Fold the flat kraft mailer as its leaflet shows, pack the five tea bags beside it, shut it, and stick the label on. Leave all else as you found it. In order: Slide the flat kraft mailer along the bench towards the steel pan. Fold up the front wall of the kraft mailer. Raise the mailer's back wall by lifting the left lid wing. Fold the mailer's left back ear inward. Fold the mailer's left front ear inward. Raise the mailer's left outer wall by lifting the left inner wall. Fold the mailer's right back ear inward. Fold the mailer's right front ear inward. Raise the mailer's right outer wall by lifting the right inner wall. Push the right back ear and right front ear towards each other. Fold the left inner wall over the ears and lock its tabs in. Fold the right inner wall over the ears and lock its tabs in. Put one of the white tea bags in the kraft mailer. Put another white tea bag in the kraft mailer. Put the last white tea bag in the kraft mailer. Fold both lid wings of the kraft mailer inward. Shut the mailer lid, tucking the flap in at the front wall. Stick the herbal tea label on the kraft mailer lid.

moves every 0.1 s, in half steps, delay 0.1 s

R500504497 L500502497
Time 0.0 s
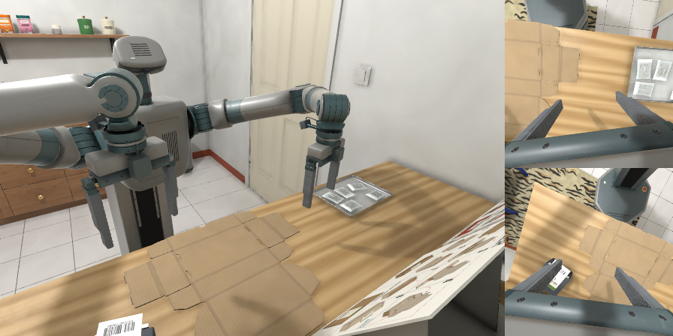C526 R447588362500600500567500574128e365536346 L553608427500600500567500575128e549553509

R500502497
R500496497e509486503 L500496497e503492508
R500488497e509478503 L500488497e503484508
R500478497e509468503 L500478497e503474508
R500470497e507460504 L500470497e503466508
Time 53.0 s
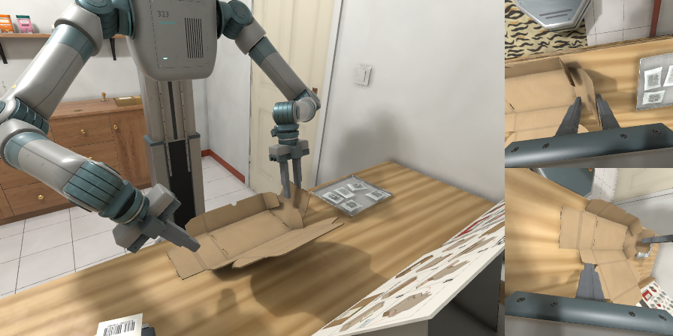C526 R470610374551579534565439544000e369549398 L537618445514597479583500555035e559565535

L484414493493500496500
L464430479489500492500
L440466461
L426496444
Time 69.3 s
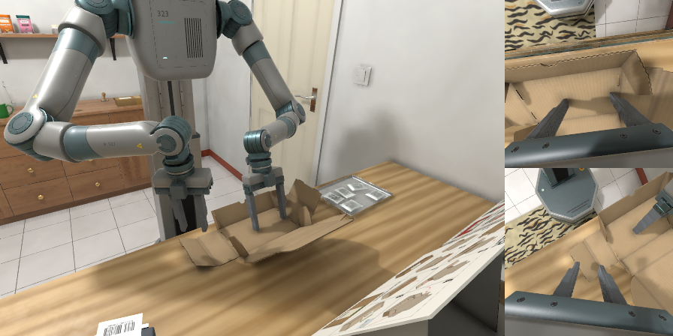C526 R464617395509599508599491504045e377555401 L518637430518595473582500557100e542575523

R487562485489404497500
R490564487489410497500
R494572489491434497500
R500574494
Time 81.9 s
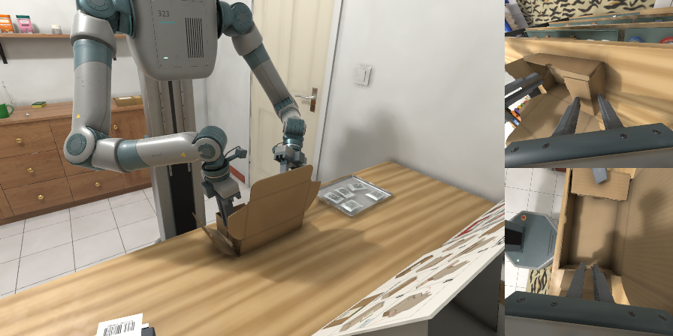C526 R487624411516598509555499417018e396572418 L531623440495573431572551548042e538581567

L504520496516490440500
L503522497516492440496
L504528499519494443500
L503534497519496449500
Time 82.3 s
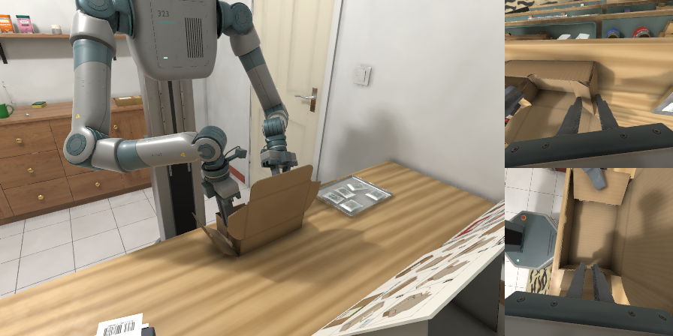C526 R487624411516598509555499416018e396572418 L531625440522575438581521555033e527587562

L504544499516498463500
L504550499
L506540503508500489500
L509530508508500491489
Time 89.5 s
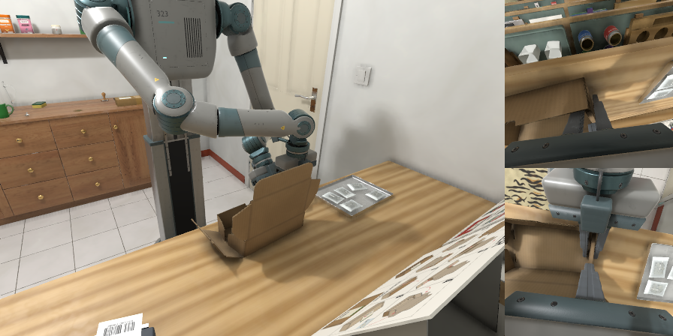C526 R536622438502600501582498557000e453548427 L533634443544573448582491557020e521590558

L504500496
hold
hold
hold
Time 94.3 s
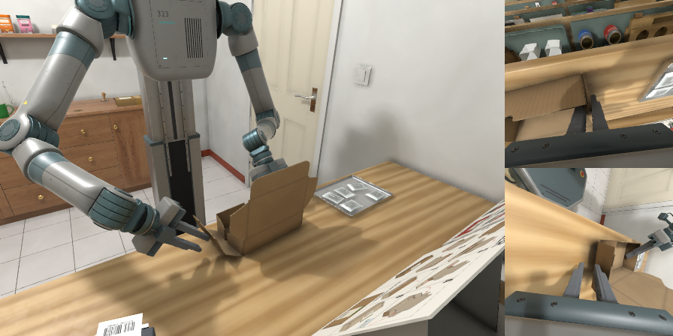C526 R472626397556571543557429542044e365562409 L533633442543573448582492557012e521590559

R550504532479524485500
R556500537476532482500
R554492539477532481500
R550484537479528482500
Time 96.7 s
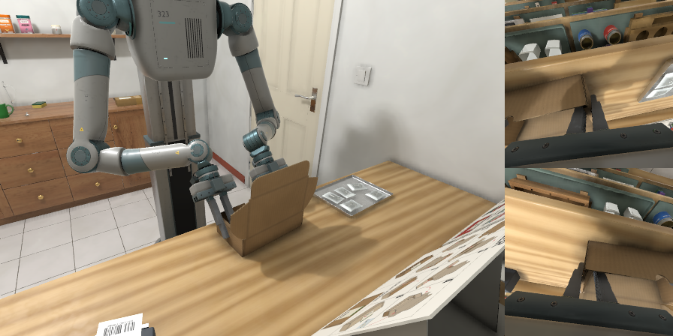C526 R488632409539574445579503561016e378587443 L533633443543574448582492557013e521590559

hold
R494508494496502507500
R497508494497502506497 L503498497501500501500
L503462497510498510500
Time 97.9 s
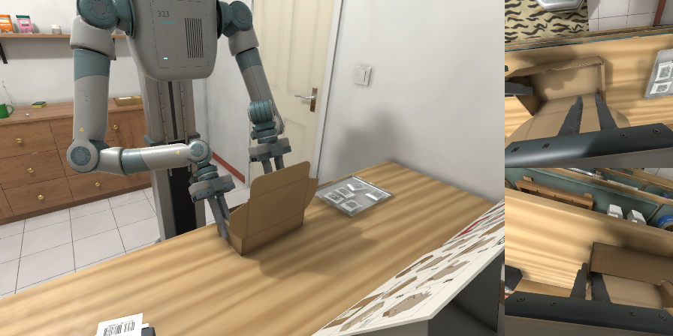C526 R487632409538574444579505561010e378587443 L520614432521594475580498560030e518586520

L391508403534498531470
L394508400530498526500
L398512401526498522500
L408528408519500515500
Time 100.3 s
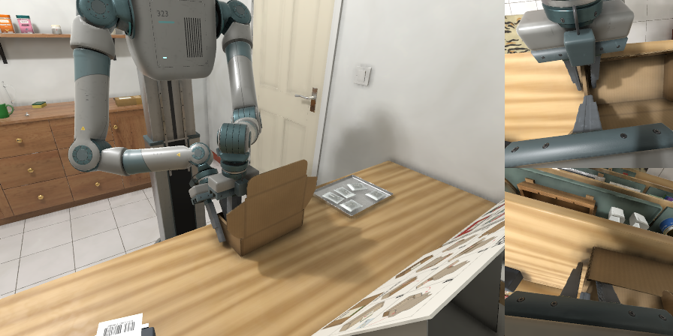C526 R486635409536574443579508560030e380588443 L490622405499600499580501560000e499572485

hold
hold
hold
hold
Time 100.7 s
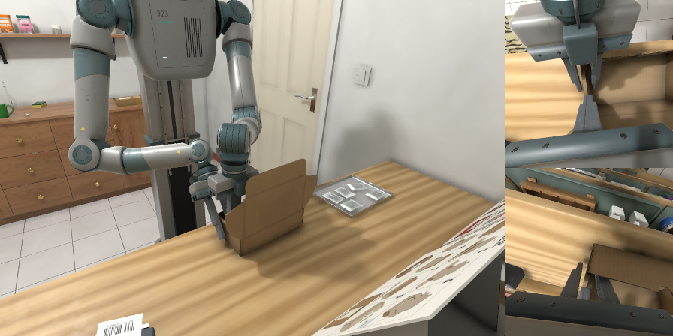C526 R486632409536574443579508560030e380588443 L490622405499600499580502560000e499572485

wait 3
R504508493
hold
hold
R504508493
hold
hold
R493470507506478506500e461482465 L519508510
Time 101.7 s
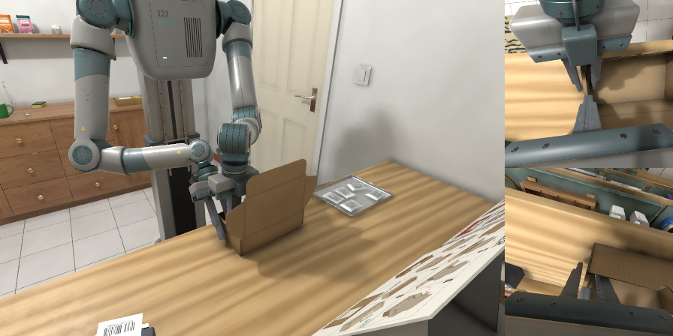C526 R486633409536574443579508560030e380587443 L490622405499600499580502560000e499572485

R479434519513456510510e437460427 L531464519
R466406517517438514500e419434391 L561446543
R459402513520430517500e418412378 L590438565e579524563
R460420481519428518500 L607456588496500496500e613524585
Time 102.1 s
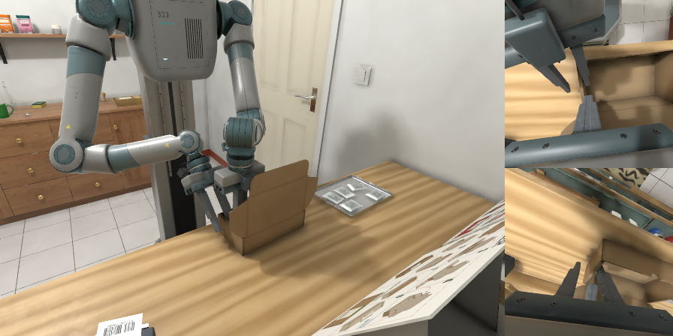C526 R482621410544580459560507580040e371580428 L498616409500600499579501561000e505575489

R467444442517430517500 L612476595491500492500e617526603
R476464407519432515500 L599494582483500486500e592532615
R481472390520432514500 L579502565473500479500e564538621
R492472400516428504500 L560504553469500475500
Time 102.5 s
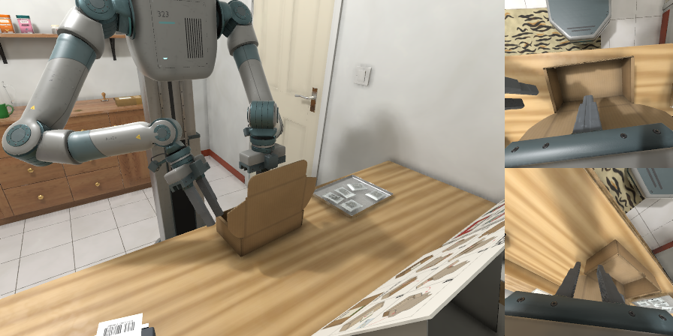C526 R477613399547587485525503597040e363561408 L514613423506599491579501561000e521579505

R500472422513424490500e468402430 L550502549467500474500
R509472442510422481500 L550500552469500475500
R515472450508422474500 L553500557471498478500
R521472453507420473500 L563498567477496481500
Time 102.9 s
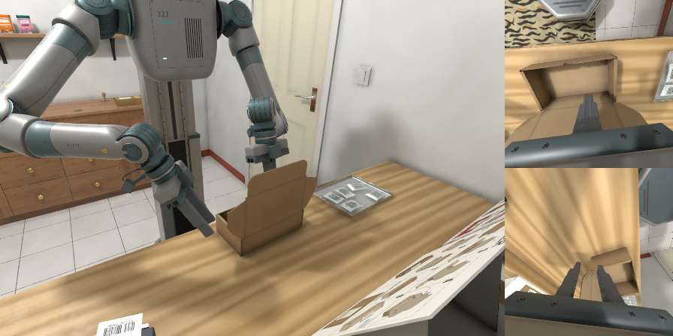C526 R477608388553584512483497598040e362547398 L521612431520594473579501561000e527584523

R525472454507418473500 L579496582484492487500
R525472457507422473500 L595492598493490493500
R521480470505444480500 L606488612497488497500
L612486617499486499500e561474632
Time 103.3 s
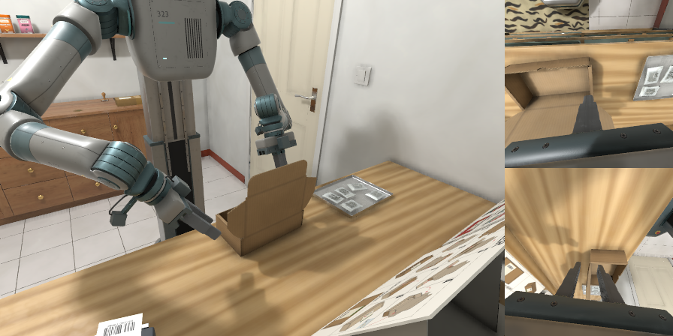C526 R480604382553576538444498583040e372545394 L535610446527591468576501565000e534584542

R506496494500488494500 L620488611500486500500
R501502499 L629496600500486500540
L636520584501486499540
L637544574501486499538
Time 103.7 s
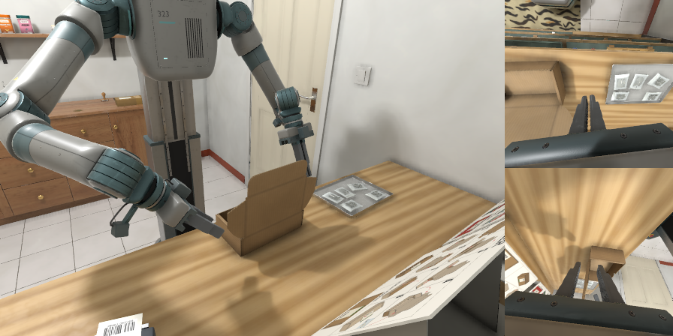C526 R481602382553574541439500580040e374544394 L555609463529591469571501570037e544578560

L634568575500484497500
L620574575499486499500
L581556557499490499500
L544532532
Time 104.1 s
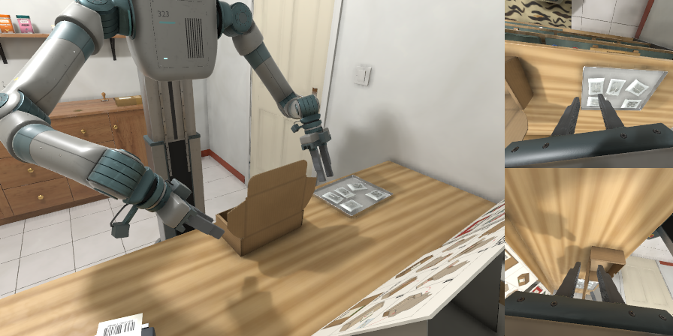C526 R481603381553574540440500580040e374544394 L574619474532590471565501576044e547573574

hold
hold
hold
hold
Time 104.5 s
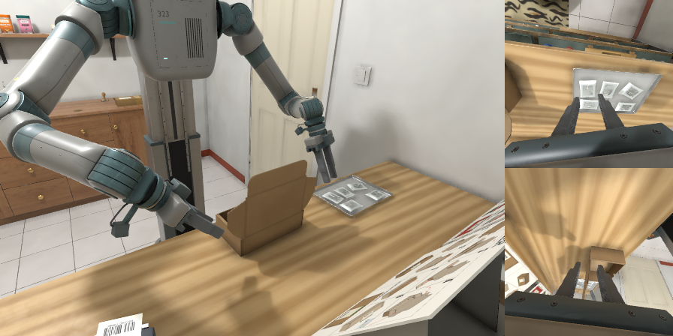C526 R481603381553574540440500580040e374544394 L576620476532590472565501576044e547573576

hold
hold
R499502499
R499502499 L500504497
hold
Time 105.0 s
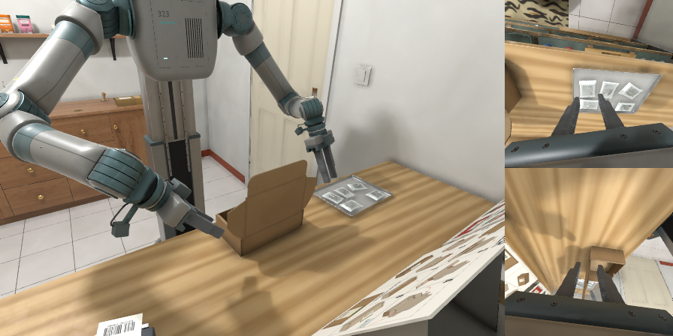C526 R481602382553575540440500580040e373544394 L576620476532590472565501576044e547573576

hold
hold
L511532491
L520560486500498500500
L524574481
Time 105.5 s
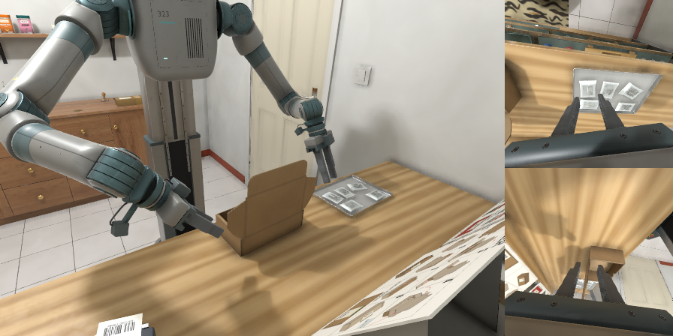C526 R481602382553574540440500580040e373544394 L576622475532590472565501576044e546574575

L524572481
L521562481
L518554484
L514536488
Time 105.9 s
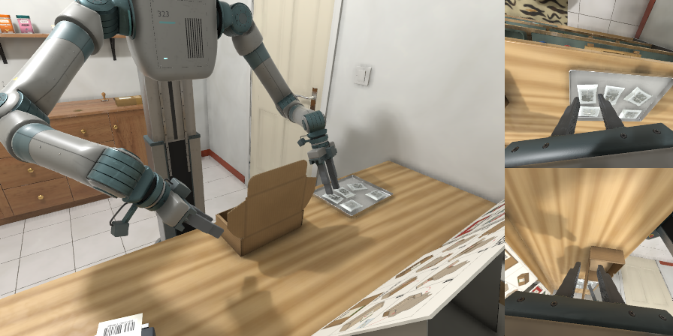C526 R481602382553574540440500580040e373544394 L580633472533590472564501577044e544576572

L507522493
hold
hold
hold
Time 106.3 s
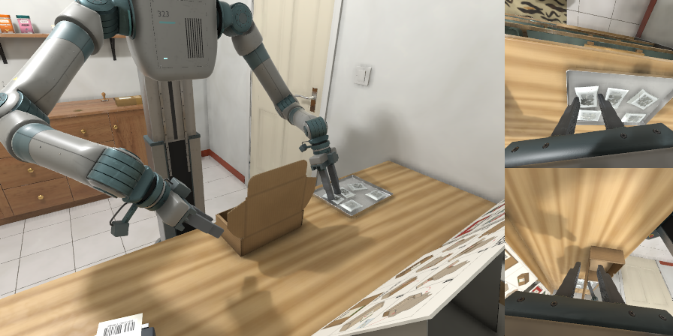C526 R481602382553574540440500580040e373544394 L581636471533590472564501577044e543577571

L501504499500500500496
hold
L501504499500500500496
hold
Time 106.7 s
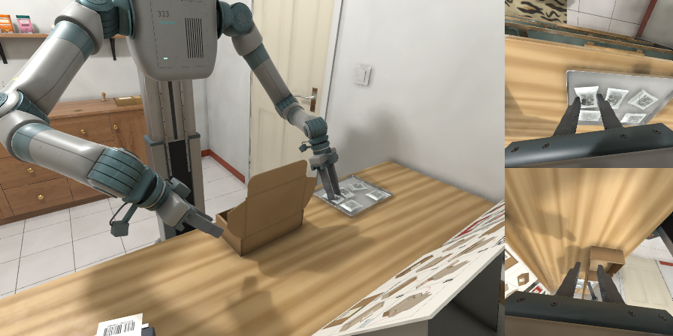C526 R481602382553574540440500580040e373544394 L581636471533590472564501577036e543577571

L501504499501500501496
hold
L501504499500500500496
L501504499
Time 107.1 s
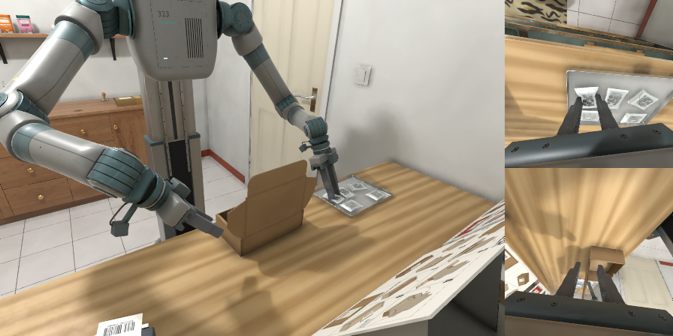C526 R481602382553574540440500580040e373544394 L581636471532590472564501577028e544576571

L501504499500500500496
hold
L501504499500500500496
hold
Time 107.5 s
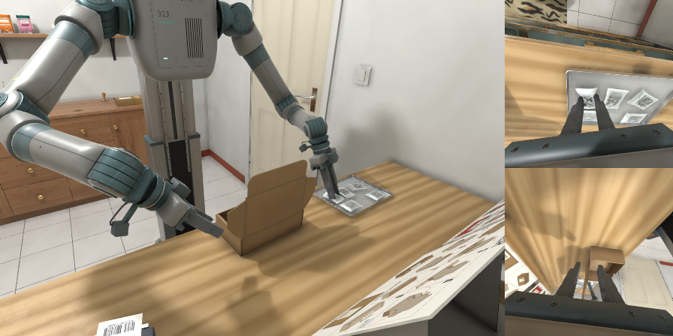C526 R481602382553574540440500580040e373544394 L581636471532590472564501577020e544576571

L501504499500500500496
hold
L501504499500500500496
hold
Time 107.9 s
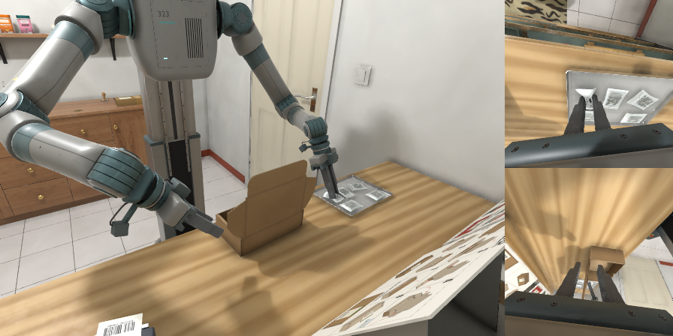C526 R481602382553574540440500580040e373544394 L581636472533590472564501577013e543576572

L501504499500500500497
hold
L501504499501500501497
hold
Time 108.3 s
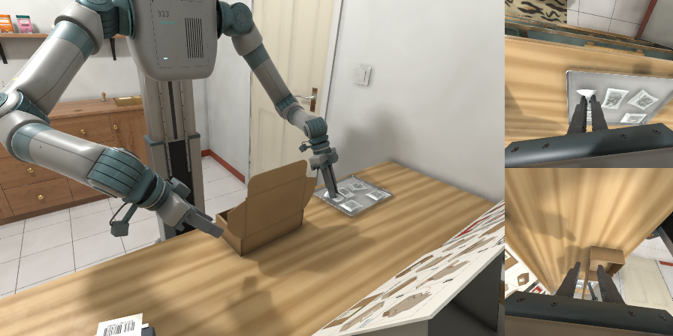C526 R481602382553574540440500580040e373544394 L581636472533590472564501577005e544576572

L503504497501500499497
hold
hold
hold
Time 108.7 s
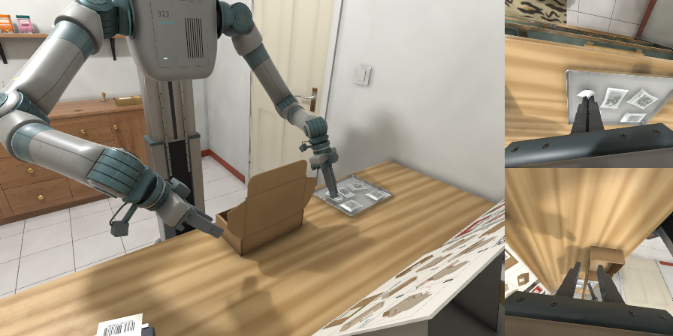C526 R481602382553574540440500580040e373544394 L581636471533590472564500577002e544576571

L500496497
L499480499501500501505
L490456496
L474434495
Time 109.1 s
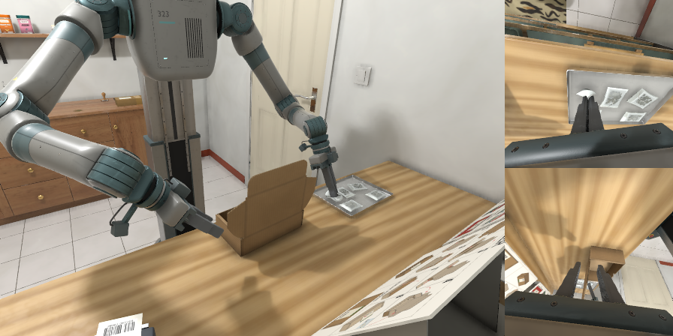C526 R481602382553574540440500580040e373544394 L581634472533590472564500577002e544576571

L457418492e511490511
L445410491e511492505
L449424492
L467452493
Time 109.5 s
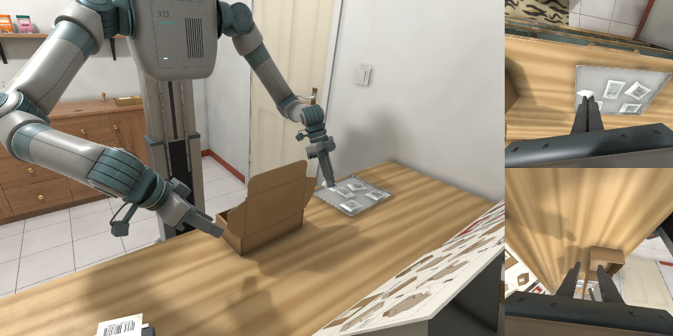C526 R481602382553574540440500580040e373544394 L574621471533590472564500577002e546575570

hold
hold
hold
hold
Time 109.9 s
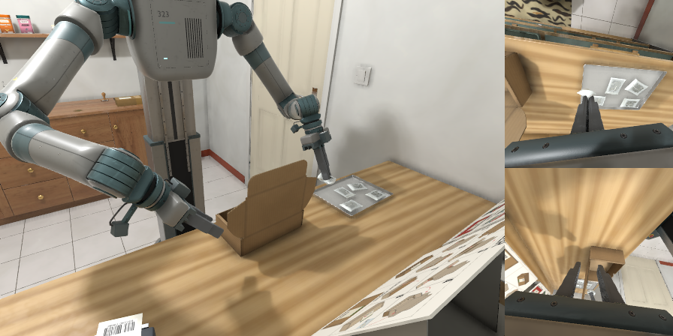C526 R481602382553574540440500580040e373544394 L571616470533590472564500577002e546575569

L467470476499502499500
L433442454
L393438438499504499500
L373458432499504499500
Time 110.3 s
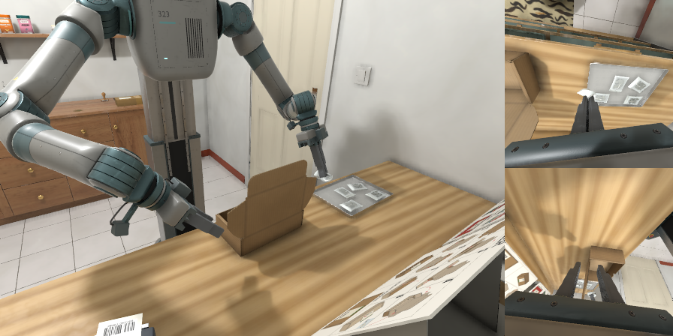C526 R481602382553575540440500580040e373544394 L565611467533590471565500576002e546576566

L365484421499506499500
L367502410499506499500
L371510397499506499500
L374514391497506500500e426528395
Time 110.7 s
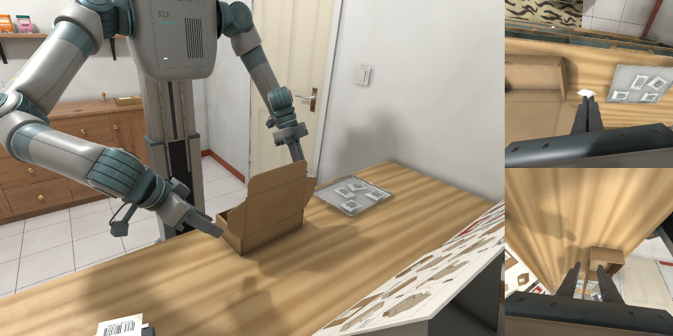C526 R480602382553574540440500580040e373544394 L541607452533589470567500574002e534584546

L375514387497506500500e425522394
L375514387496506499500e422516396
L375514387496506499500e418510398
L377518389497506497500
